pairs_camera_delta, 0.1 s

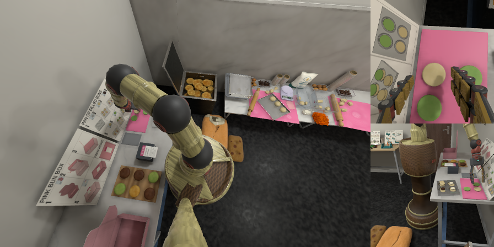R -427 -125 1118, -8 4 100, 100 3 8, 68. Base. Camera 1031, 0 -44 -90

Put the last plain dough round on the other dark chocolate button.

position x=-1 y=-1 z=+16 rotation rx=-8.2 ry=+2.1 rz=+0.5 | base forward=+0 left=+0 turn_left=+0.0
